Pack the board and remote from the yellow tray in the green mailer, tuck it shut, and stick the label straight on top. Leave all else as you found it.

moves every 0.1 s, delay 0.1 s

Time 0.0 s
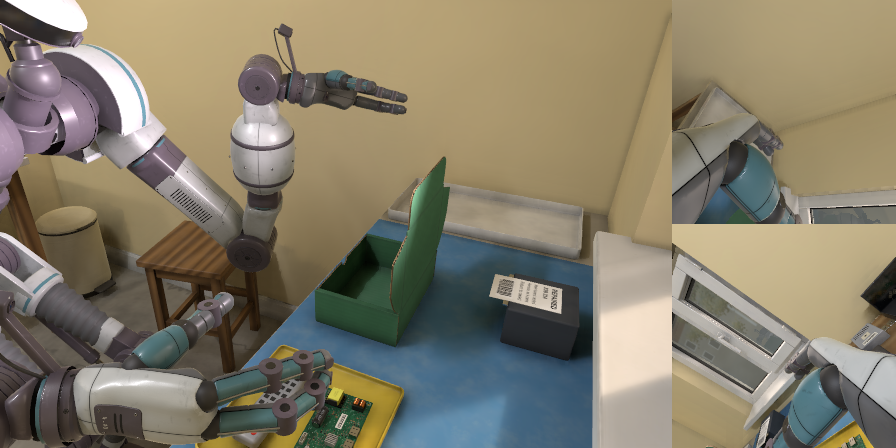C528 R483581341565504576576503435119t521486652i530630654m506630655e319601291 L526550485583499444448463423119t521513652i530370654m506370654e448653512

hold
R500497500 L500497500e499500487
R500491500e501502503 L499491501e496497464
R499483500e501500506 L499483500e493489448
R499477499e501495506 L499476499e492481444
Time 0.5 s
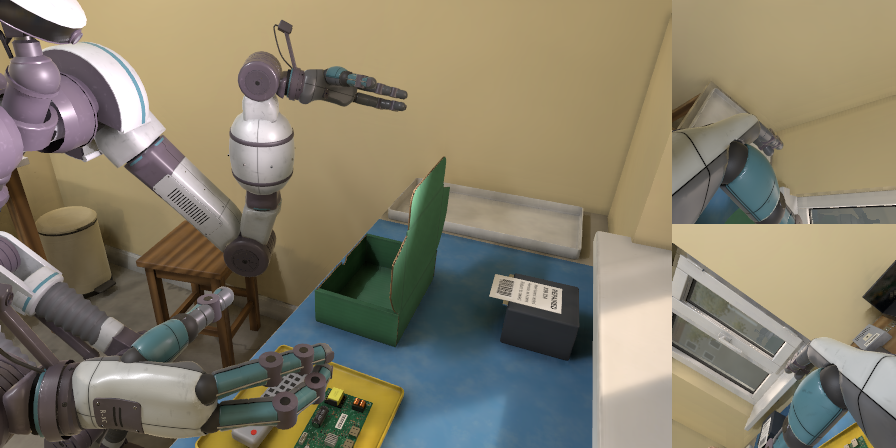C528 R483577341565504576576503435119t521486652i530630654m506630655e319601292 L526547485583499444448463423119t521513652i530370654m506370654e447651500

R499471500e502489505 L499471500e494473445
R500470500e503488504 L500470501e496469449
R500472500e503487504 L501473500e495470458
R500476500500500499500e502487504 L501476499e493472465
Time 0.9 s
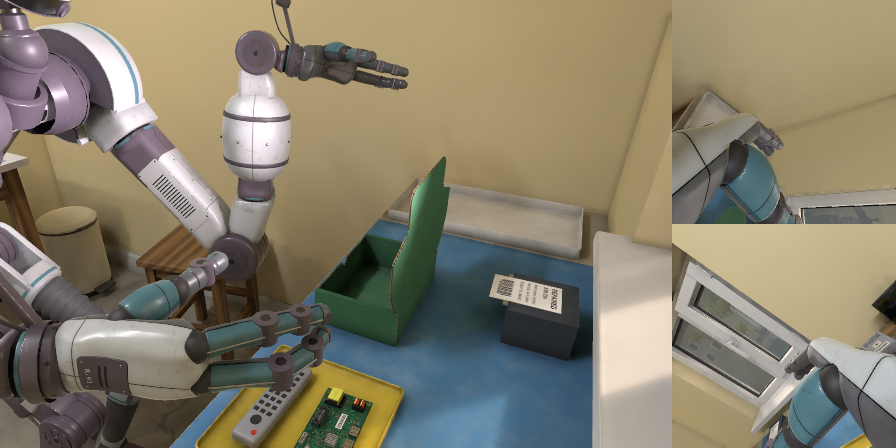C528 R483565341565504576576503435119t521486652i530630654m506630655e320596293 L526534485583499444447463424119t521514652i530370654m506370654e445638480

R500477500e502487504 L500477500e492473469
R500478500e502487504 L500478500e491473470
R500478500e502487504 L500478500e491471468
R500479500e503489505 L501479500e490470465
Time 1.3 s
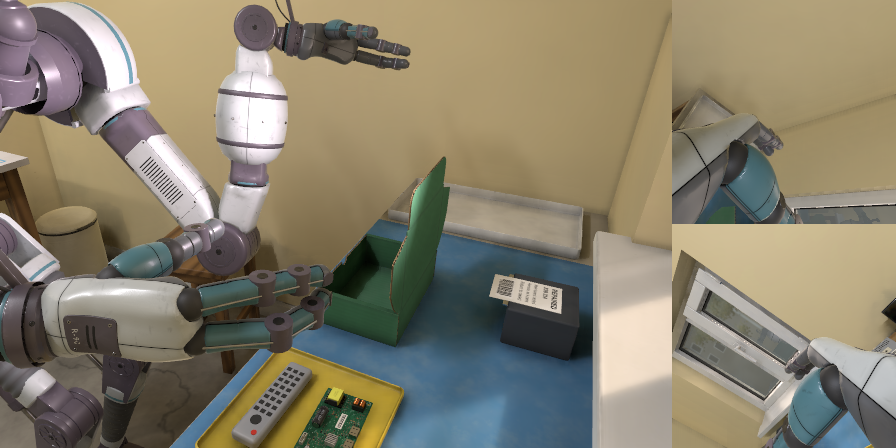C528 R483556341565503576576502435119t521486652i530630654m506630655e321590295 L526525485583499444447463423119t521514652i530370654m506370654e442626468

R501483499500500501500e502490506 L501482500e486471465
R501491499e501495506 L501491500e484477466
R500498500 Le488486473
hold
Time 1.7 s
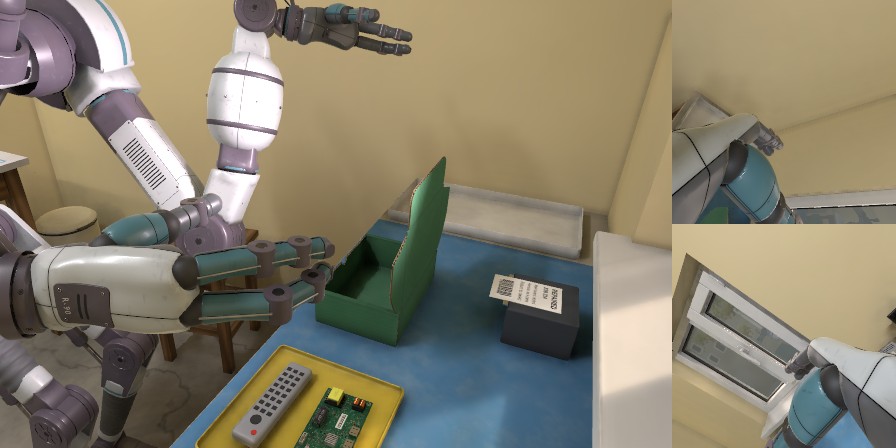C528 R483552341565504576576503435119t521486652i530630654m506630655e321588297 L526521485583499444447463424119t521514652i530370654m506370654e437617454

L500500500
L500499500
hold
B499501497
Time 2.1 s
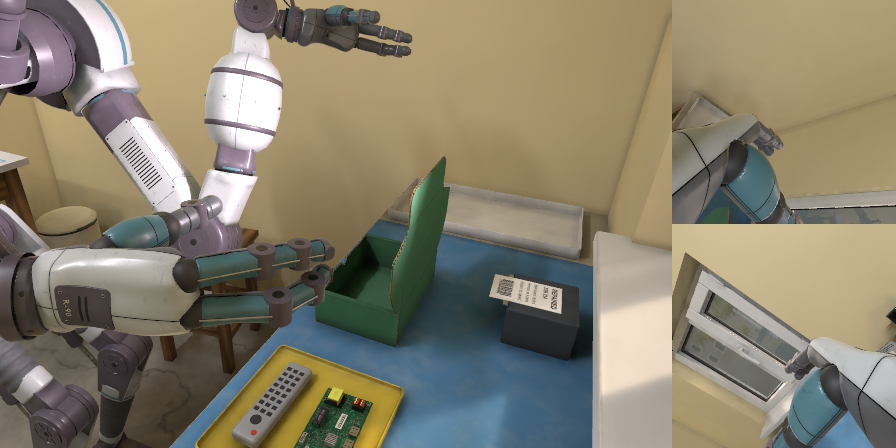C528 R483552341565504576576503435119t521486652i530630654m506630655e321588297 L526521485583499444448463423119t521514652i530370654m506370654e437616454

B494507486
B487516470
B480525455
B477529447
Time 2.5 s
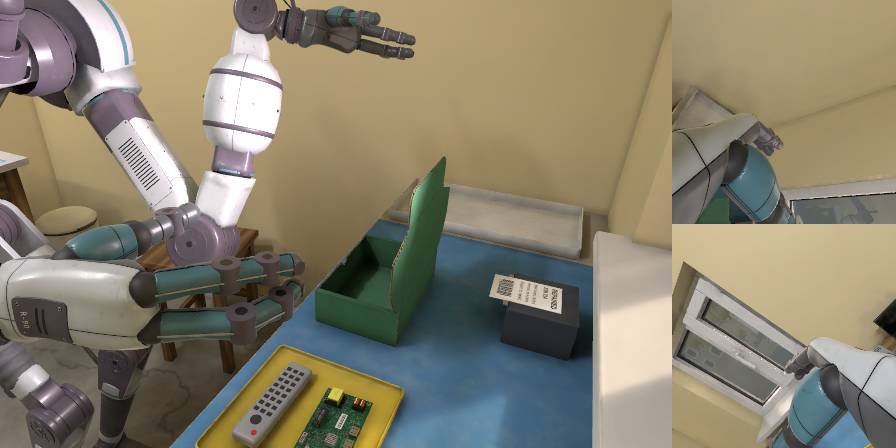C528 R471552336570504571571503430119t521486652i530630654m506630655e307587305 L525521476579499438442463427119t521514652i530370654m506370654e433616453

B477529448
B481524457
B488515473
hold
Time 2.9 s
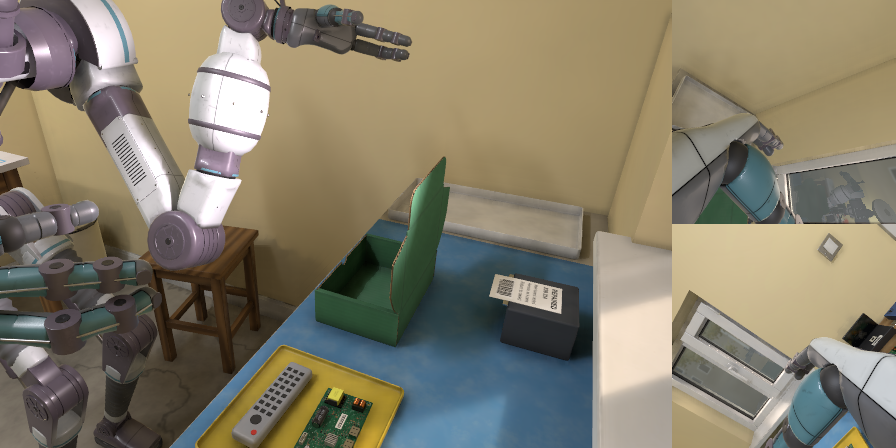C528 R449551333579504561561503421119t521486652i530630654m506630655e283588322 L520520466570499429434463435119t521514652i530370654m506370654e427616452

hold
hold
hold
hold
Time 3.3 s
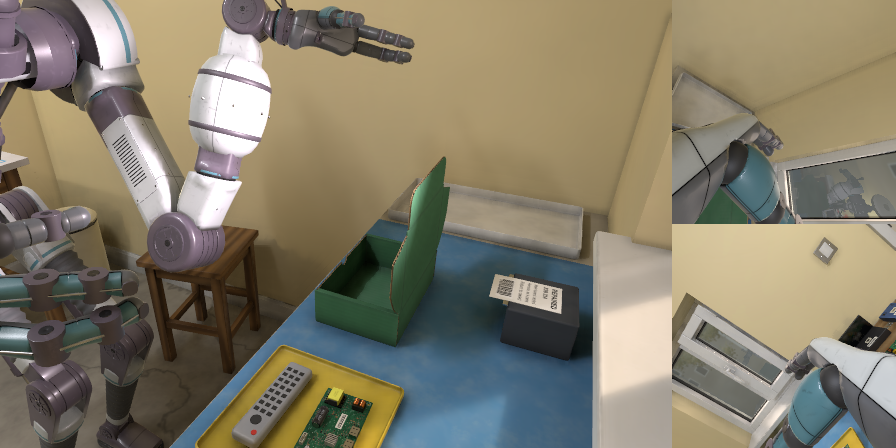C528 R450552332579504562561503421119t521486652i530630654m506630655e283588321 L521521464570499429434463435119t521514652i530370654m506370654e427616452

hold
hold
hold
hold
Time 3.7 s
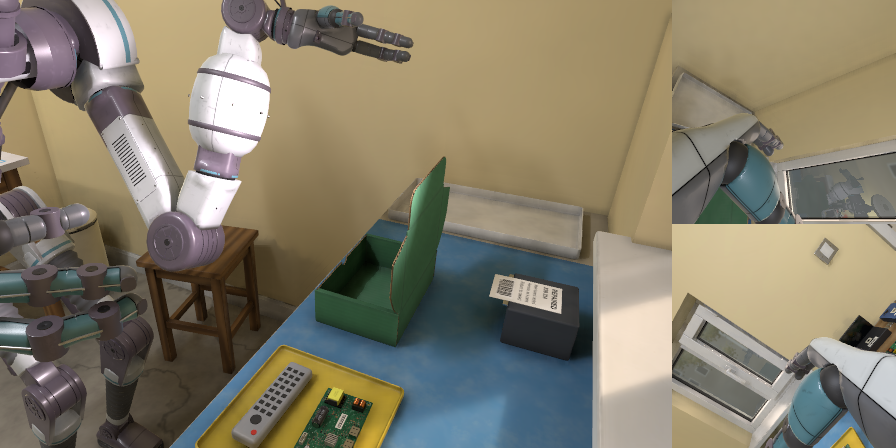C528 R450552332579504561561503421119t521486652i530630654m506630655e283588322 L521521465570499429434463435119t521514652i530370654m506370654e427616452

hold
hold
Ri499500500m500495500
Ri496500500m500471496
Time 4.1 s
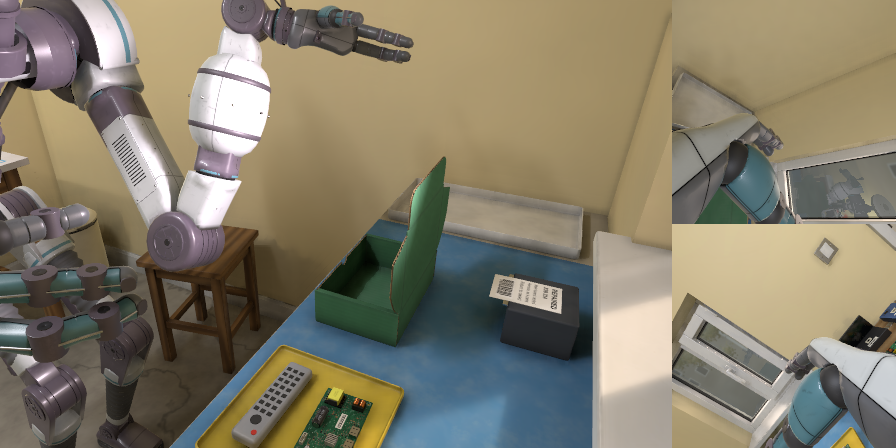C528 R450551332579504561561503421119t521486652i530630654m506629654e283588322 L521521465570499429434463435119t521514652i530370654m506370654e427616452

Ri494500499m501438475
Ri493500499m502437452
Rm502460448
Rm502485468
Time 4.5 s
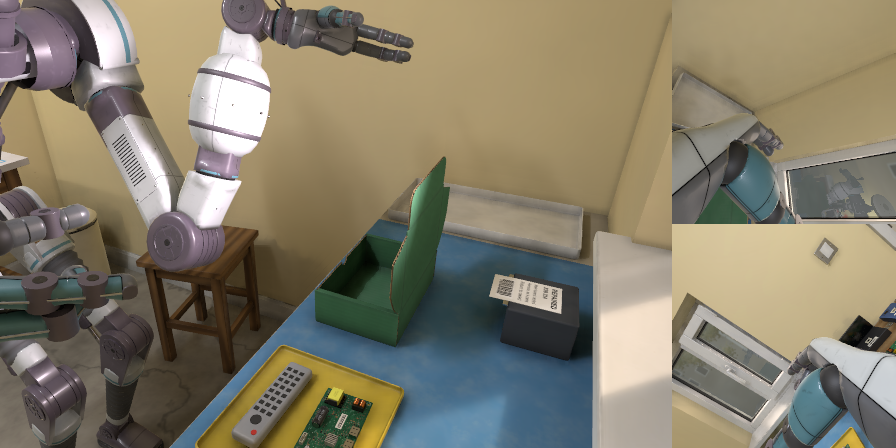C528 R450551332579504561561503421087t521486652i522629653m508559609e283588322 L521521465570499429434463435119t521514652i530370654m506370654e427616452

Rm501496489
Rm500498493
Rm500499495
hold
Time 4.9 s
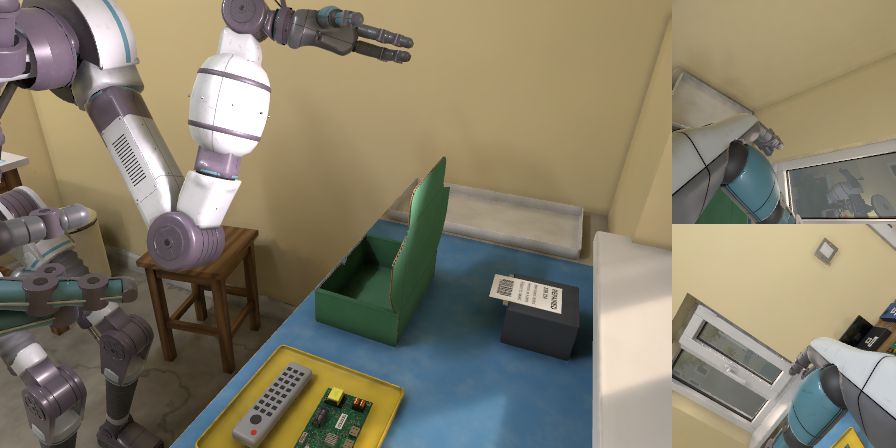C528 R450551332579504561561503421085t521486652i522630653m508555594e283588322 L521521465570499429434463435119t521514652i530370654m506370654e427616452

Lt506497501i500497499m500499500
Lt542471502i502484493m500490499
Lt570435487i505467481m500473494
Lt565403462i507459470m500455482
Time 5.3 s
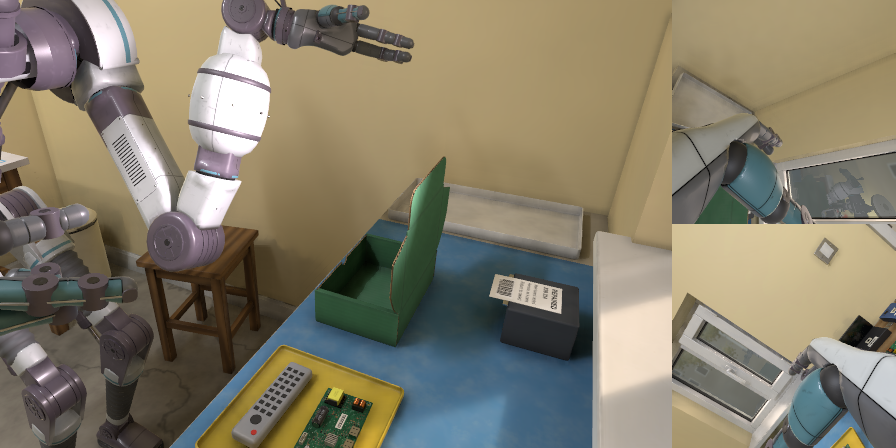C528 R450551332579504561561503421085t521486652i522630653m508554593e283588322 L521521465570499429434463435111t564487653i532354646m506358653e427616452

Lt520393443i505472477m501460479
Lt485421453m501471480
Lt474458475i501493493m500486488
Lt484488496i501498498m500495495
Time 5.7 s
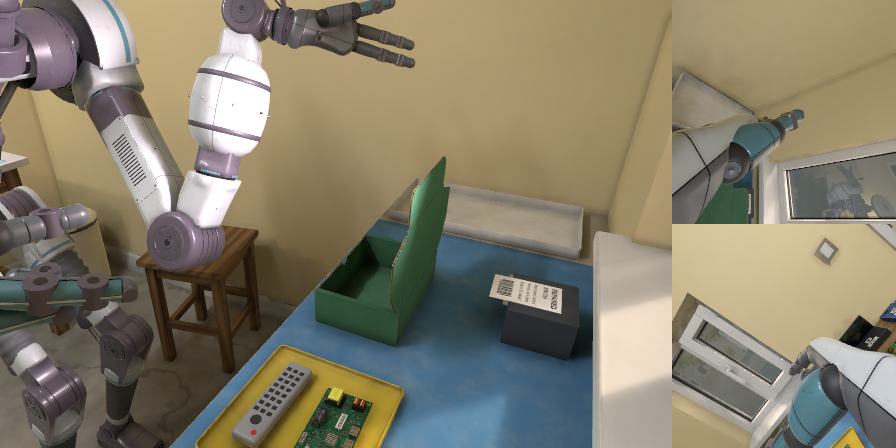C528 R450551332579504561561503421085t521486652i522630653m508554593e283588322 L521521465570499429434463435037t582379595i537329627m506314629e427616452

Lt496504507i502503502m500524516
Lt490513516i503516514m500593524
Lt480520519i504523517m501630480
Lt471521515i502526516m501602434
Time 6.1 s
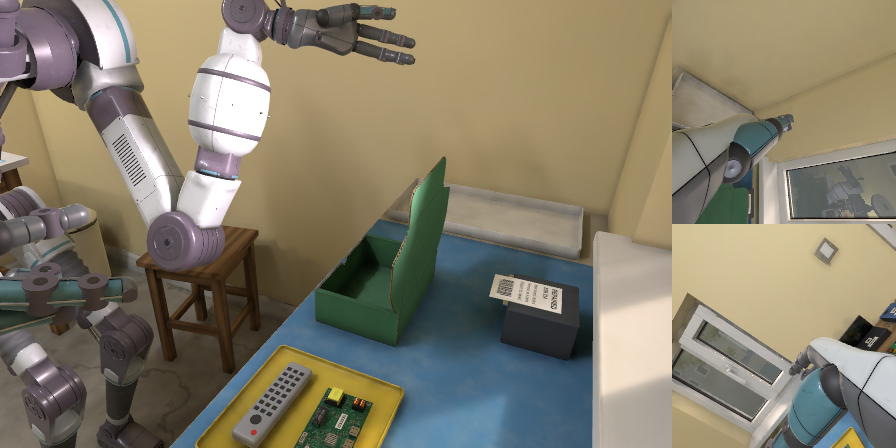C528 R450551332579504561561503421085t521486652i522630653m508554593e283588322 L521521465570499429434463435006t572385607i539340637m506376655e427616452

Lt476512506i501518509m501545435
Lt488507502i500508502
Lt496504499i500500499m500500492
Lt500503500i500503500m500499494
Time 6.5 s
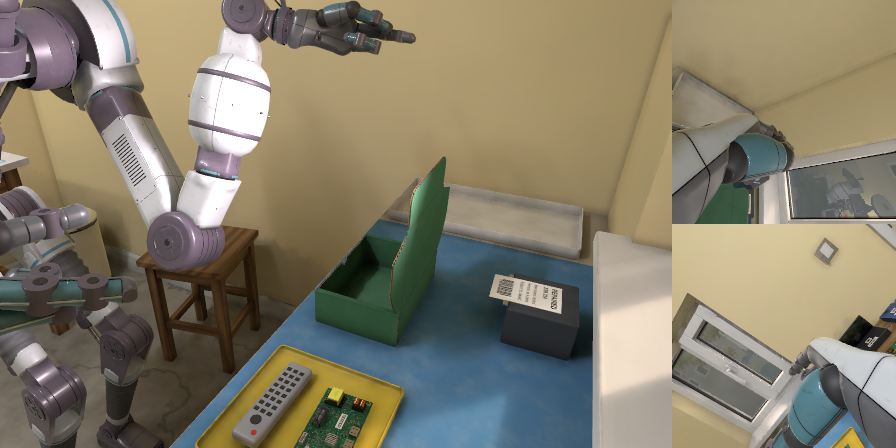C528 R450551332579504561561503421085t521486652i522630653m508554593e283588322 L521521465570499429434463435000t545401617i540365650m507451585e427616452

Lt500503501i500499499
Lt500502501
hold
Re498495498
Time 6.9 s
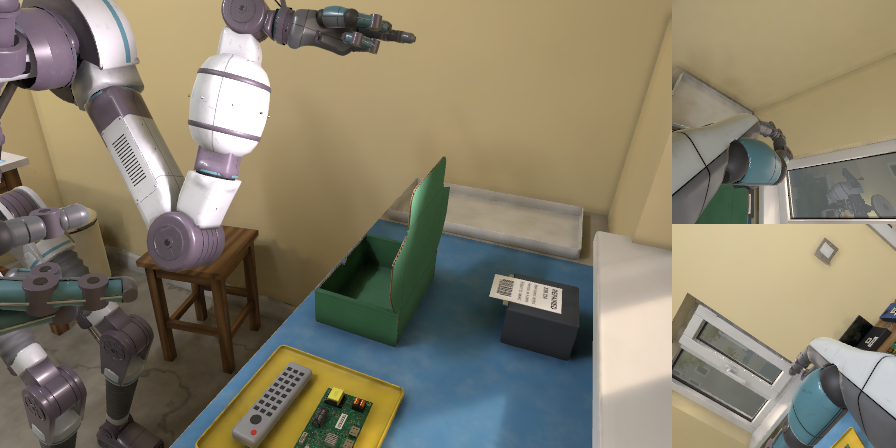C528 R450551332579504561561503421085t521486652i522630653m508554593e283588322 L521521465570499429434463435000t545404617i540364650m507450580e427616452

Re496487495
Re495482493
Rt500501500i500495502e495481492
R500499501503499499500t500504501i500489502 L500502501501500500500e503504506
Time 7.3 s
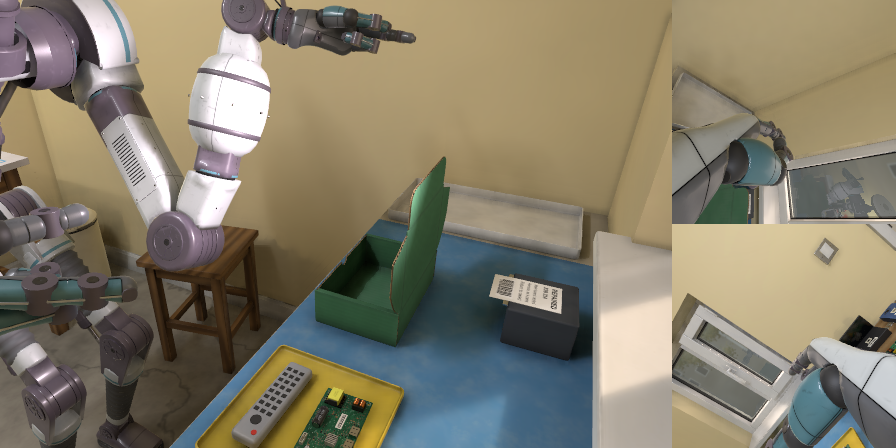C528 R450551332579504561561503421084t521487652i522629653m508554593e281582319 L521521465570499429434463435000t545404617i540364650m507450580e427616452

R500495501507498498500t500507502i500486502e501503501 L501503502503500499500e505509516
R500490501515497497500t500509501i500487500e503507502 L502507504506500499500e507515530
R500485501522496496500t500511501i500490500e503504501 L503510506508500499500e509520544
R500481500531494494500t500511500i500496500e503502500 L503514509511500498500e510524556
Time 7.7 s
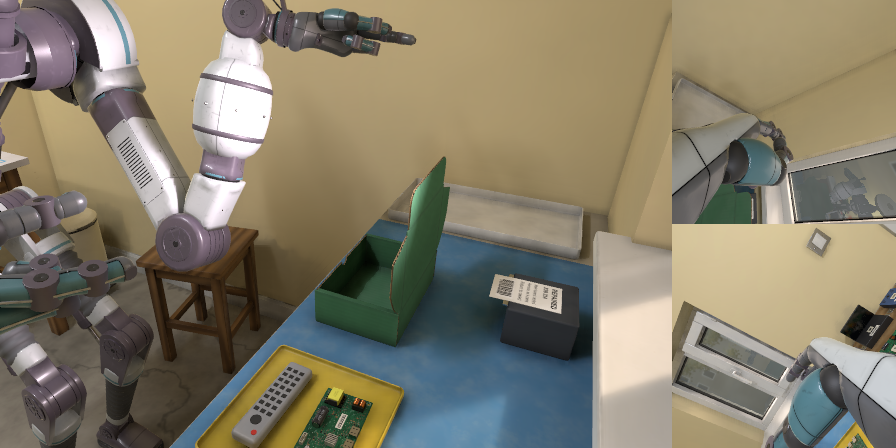C528 R450547333576488564565516425065t522497654i522611655m508554593e282582319 L522523466571504429434468432000t545404617i540364650m507450580e430622463

R501477498538493493500t500510500i500496500e506506500 L503518510514500497500e508525564
R502477493544492492500t500499500i500499500e509512502 L504521511516500497500e506524570
R502477489547492491500t500507501i501488500m500500498e514524508 L505521511517500497500e503520574
R503481483549491492500t500500499i500499500m500500499e518531512 L505522512518500496500e498516567
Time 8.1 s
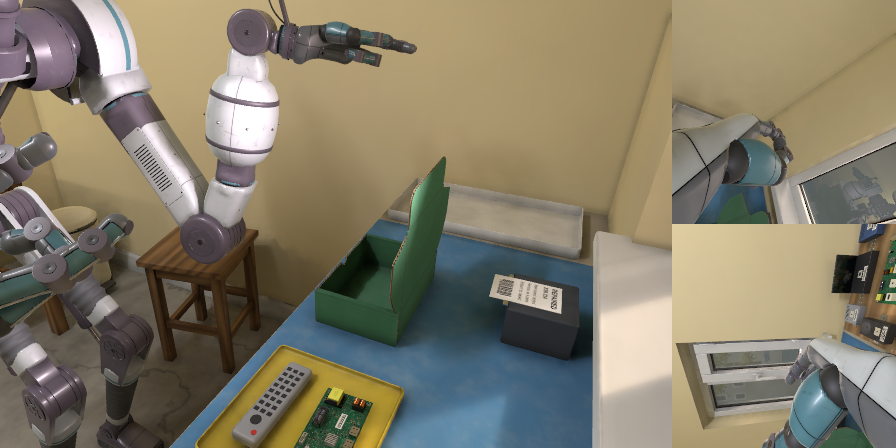C528 R450536330566445551575546452057t522503654i522606655m508554593e285587320 L523532471572516432433487427000t545404617i540364650m507450580e432631491

R505484479549491492500t500501499m500500501 L504522512518500496500e493514554
R506491474549492492500t500500499m500500501 L504522511518501497500e490511545
R507496472549492493500i500499500 L504521511517500497500e488509542
R510502470550492494500t500514500i501486499m500500497 L505522512517500497500
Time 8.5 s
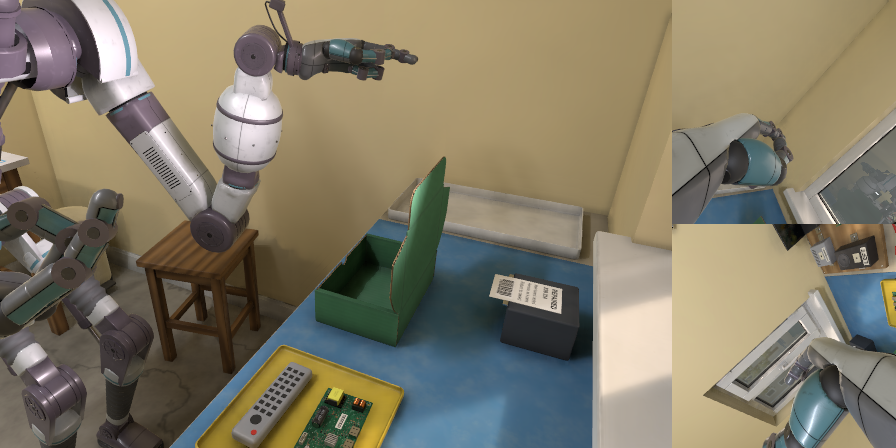C528 R452530318554416507584554500054t522506653i522607655m508554593e293597324 L525542476573530438434509426000t545404617i540364650m507450580e429636511

R512507469550493494500t500502500i499500500m501500500 L504523512518500496500
R514514469550493494500i499505500m500500501 L504522511518501496500
R516521470549493495500t500496500 L505522511517502496500
R518527473549493495500 L505522511517504496500
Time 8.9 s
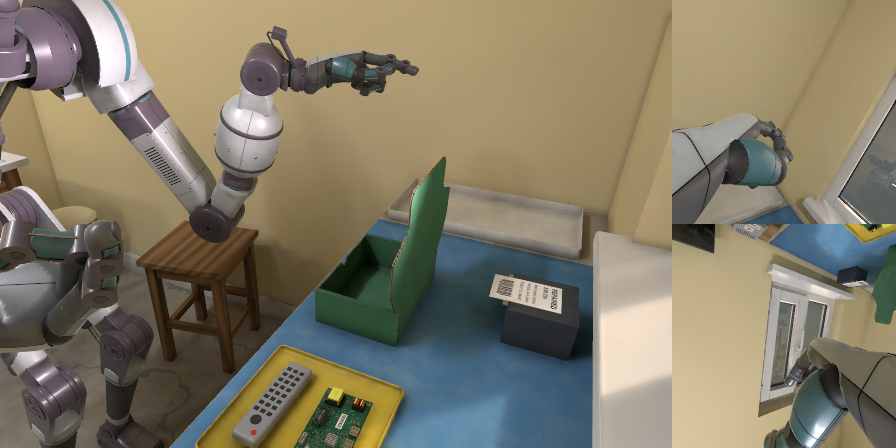C528 R457536303550427454585531542051t522509653i521607655m509554593e299597322 L527551481574541447434531432000t545404617i540364650m507450580e422638529

R519530477550494496500 L505523512518507496500e484497557
R521536482550495497500 L505523513518511496500e484491567
R523539487549495497500 L506523514518514496500e483484573
R525544494549496497500 L506523513517516497500e483476576
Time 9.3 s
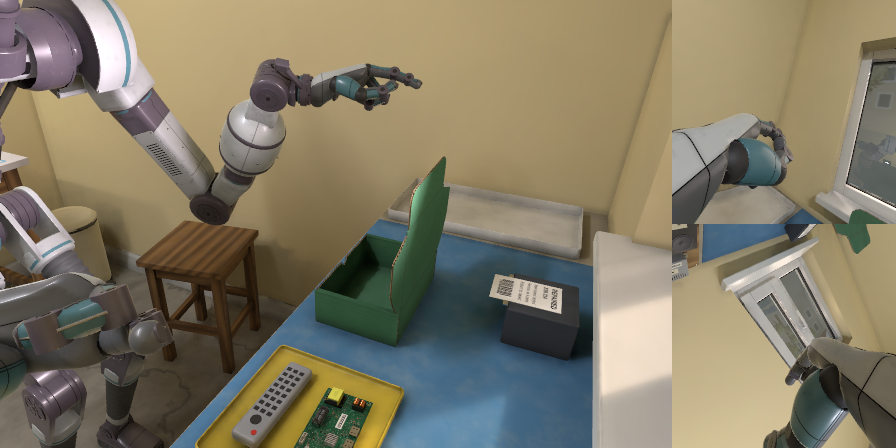C528 R466552293552470420582490557051t522509653i521607655m508554593e307600322 L529561486570550450429551452000t545404617i540364650m507450580e416635554

R526546498549497498500 L506523512518518497500e485467579
R526547505549497500500 L506522513518519497500e488458579
R526549512548498501500 L506522513518519497500e491450577
R525548520548499502500 L506522513517519497500
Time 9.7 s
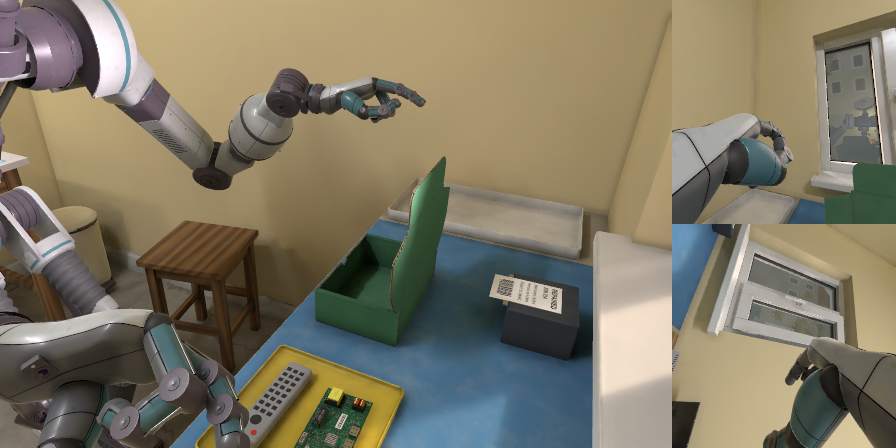C528 R477574295555527421580453539051t522509653i521607655m508554593e317604324 L531571491560561448423563486000t545404617i540364650m507450580e411619586

R525548525548500503500 L506523513517519497500
R524544531546500505500 L506523513518519497500
R522542536544501506500 L506523512518519497500e507426551
R519538542543502508500 L506521511517518498500e510432538
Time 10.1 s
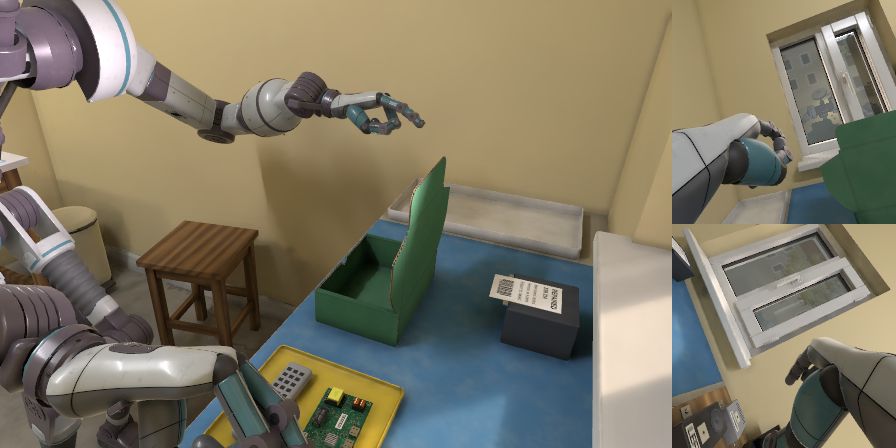C528 R486593307552569450582444507051t522509653i521607655m508554593e327608328 L533580496551571451427566518000t545404617i540364650m507450580e411598605

R518536546543503510500 L506521511516518498500e512434529
R516530550542503512500 L505517510514516498500e514435522
R513528553540503513500 L504515509512513498500e515436517
R511522552536503514500 L503511506509509499500e515444511
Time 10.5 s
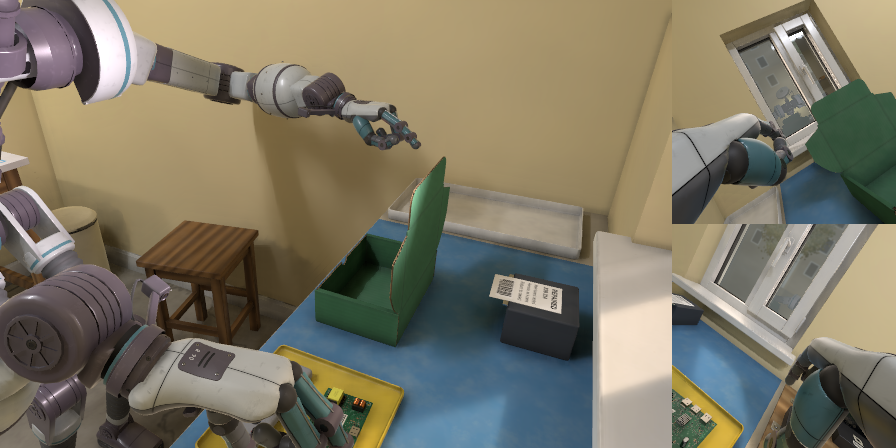C528 R492609332537593505589466471051t522509653i521607655m508554593e345616337 L535589501543580458438560550000t545404617i540364650m507450580e417566620

R511518549531503514500 L502508504506506500500e512458506
R510512541524502512500 L501504502503504500500
R509508533517501509500
R506504521510500507500
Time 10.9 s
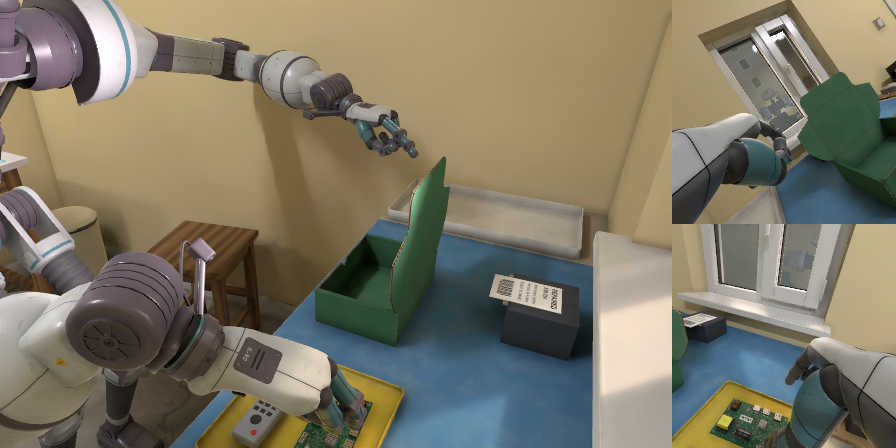C528 R495615349523591535592492461051t522509653i521607655m508554593e355618343 L535591502541582460442558558000t545404617i540364650m507450580e420555621

R505501512505500504500
R503500505
R502501502
hold
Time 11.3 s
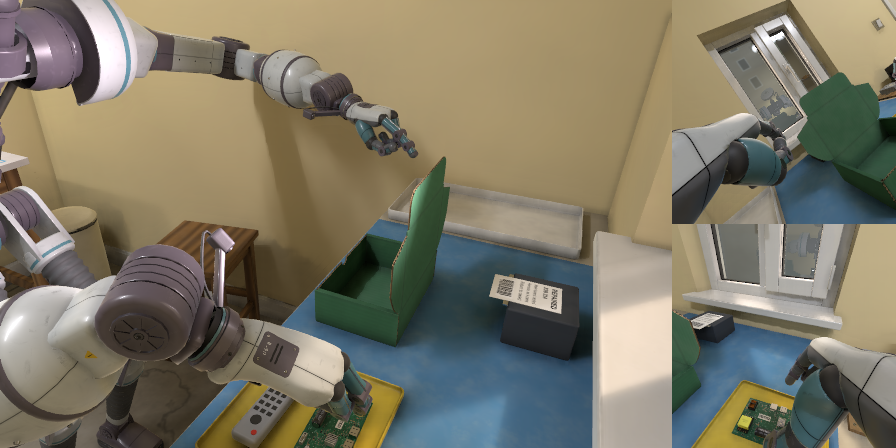C528 R497616354518589542592500460051t522509653i521607655m508554593e360619346 L535591502541582460442558558000t545404617i540364650m507450580e420554621

hold
R500500500t500501500
R502504504t500504500i500497500
R505509509m500500499
R510516517t500510500i501490500m500500497
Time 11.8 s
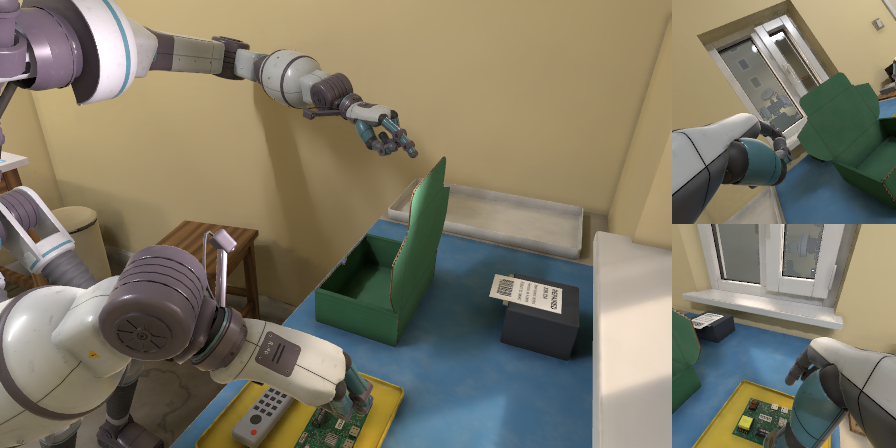C528 R498617356518589541592500460048t521512653i521605655m508554593e360619347 L535591502541582460442557558000t545404617i540364650m507450580e420554621

R514521523t500501500i500499500m500500499
R515525525500499500500t500505500i500495500
R513526523t500496500i500503500m500500502
R509524518500500500500
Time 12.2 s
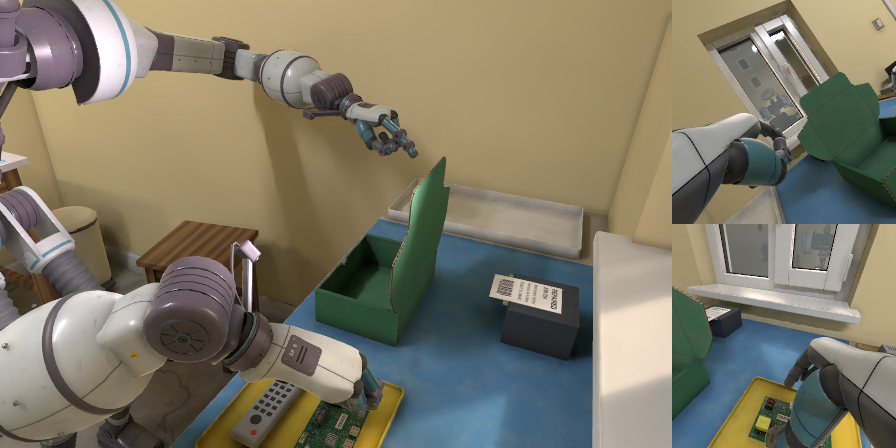C528 R504627365518589542592500461041t522516653i521600655m508554592e363623353 L535591502541582460442557558000t545404617i540364650m507450580e420554621

R506522512 L500500500
R503517505
R501513503t500502500i500498500
R501507501t500506500i500495500
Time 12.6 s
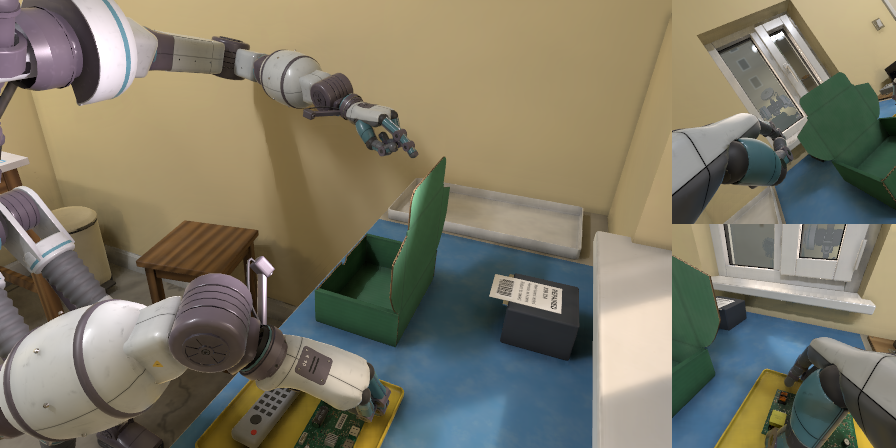C528 R505634369518589542592500461045t522513653i522603655m508554593e363625357 L536591502541582460442557558000t545404617i540364650m507450580e420554621

R500504500t500509500i500492500
R500504500t499512500i500490500
Rt499512500i501489500
Rt498511500i501488500
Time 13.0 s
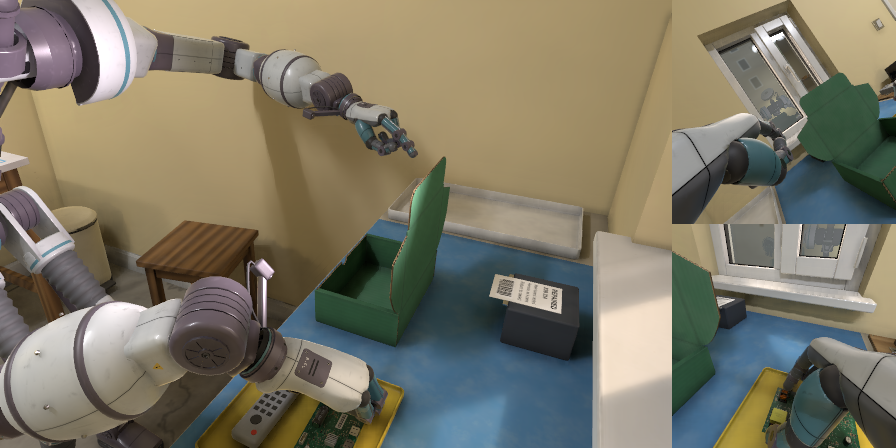C528 R505634369518589542592500461033t523520654i522593655m508554593e363625357 L535591502541582460442558558000t545404617i540364650m507450580e420554621

Rt498502499i500496499
Rt499511498i501489498m500500497
Rt500520496i503481496m500499496
Rt500523496i503479496
Rt500524496i503477495m500500496
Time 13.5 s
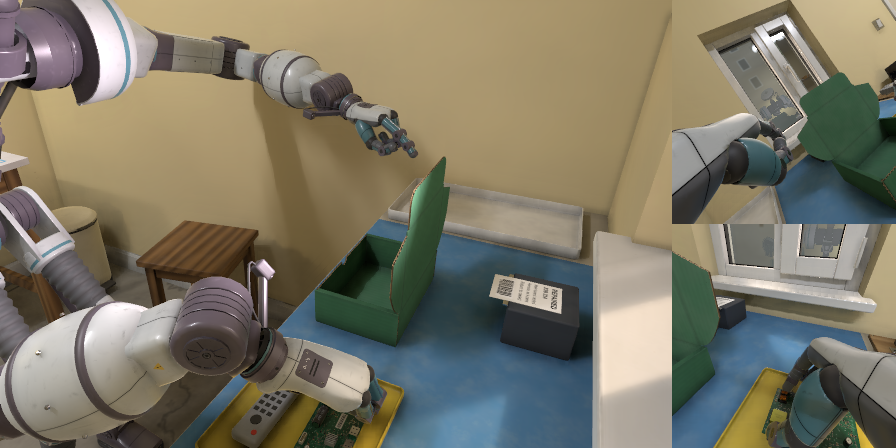C528 R505634369518589542592500461030t524522653i522591655m508554590e363625357 L535591502541582460442558558000t545404617i540364650m507450580e420554621

Rm500500496
Ri503477495m500500496
R500503500m500500496
R500500500
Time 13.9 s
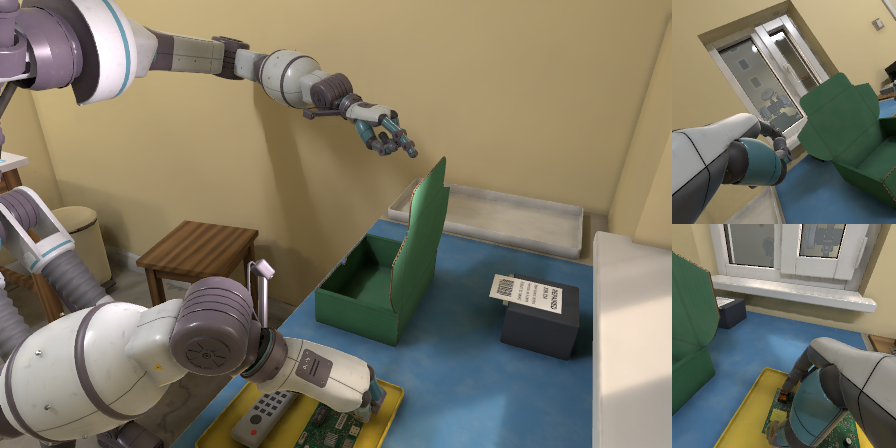C528 R505634369517589542592500461030t524522653i522590655m509554585e363625357 L535591502541582460442558558000t545404617i540364650m507450580e420554621

R499494501m500500496
R495484506
R491473511t501524495m500501497
R487466521500501500500
